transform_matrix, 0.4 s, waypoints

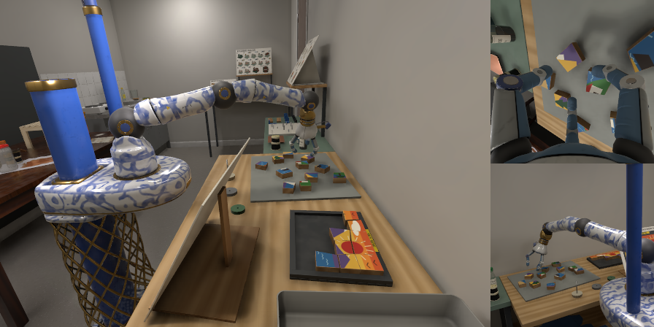R 688 306 85, 1 44 -90, -36 -83 -42, 69, tips 0 -43 146, 37 21 146, -37 21 146. Base. Camera 530 -818 448, -10 93 -35, 99 8 -6
matrix: 0.933 -0.360 0.014 0.688 -0.328 -0.834 0.443 0.306 -0.148 -0.418 -0.896 0.085; gripper: 0.069; thumb: 0.000 -0.043 0.146; index: 0.037 0.021 0.146; middle: -0.037 0.021 0.146
base: 0.000 0.000 0.000

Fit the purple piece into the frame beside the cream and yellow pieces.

matrix: 0.771 -0.598 0.220 0.718 -0.627 -0.651 0.428 0.357 -0.113 -0.467 -0.877 0.072; thumb: 0.000 -0.043 0.147
